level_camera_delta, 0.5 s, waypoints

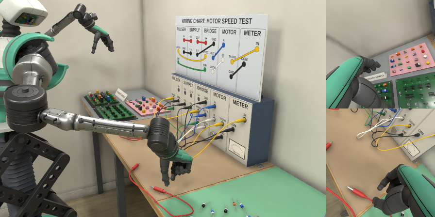R 16 457 721, -8 100 5, 55 0 83, 8, tips 15 31 124, 16 63 125, 7 44 74, -10 41 66, -21 39 60. L -320 157 1489, 0 100 0, -70 0 -71, 96, tips 15 12 123, 21 -106 124, 4 -106 125, -13 -107 122, -28 -104 102. Base. Camera 510, 0 31 95, 100 1 0

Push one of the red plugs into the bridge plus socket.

R479520509500500501499t500500500i500500500m500500500r500500499l500500500 L500500500 B500500500
